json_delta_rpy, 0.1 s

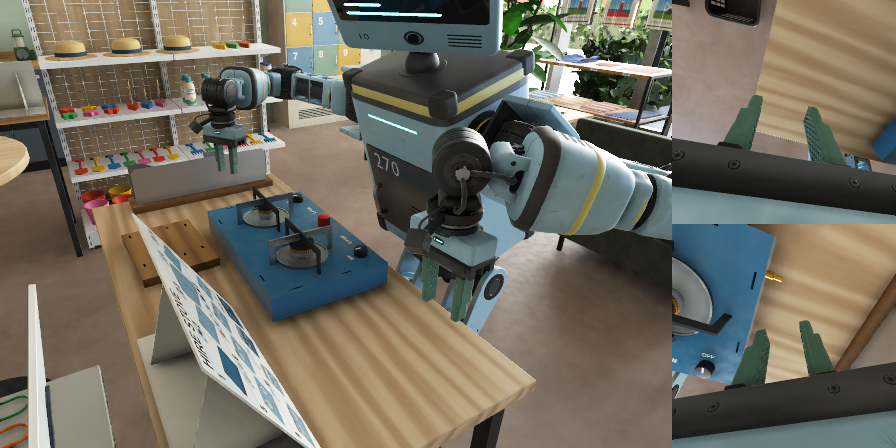R 376 -419 159, 1 1 -100, 52 -86 0, 33. L 340 403 216, 0 1 -100, 6 -100 -1, 46. Base. Camera 745 779 614, -46 -76 -46, -86 52 0

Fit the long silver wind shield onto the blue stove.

{"right": {"position": {"x": 1.5, "y": -22.8, "z": 0.1}, "rotation": {"roll": 0.0, "pitch": -0.1, "yaw": -3.4}}}
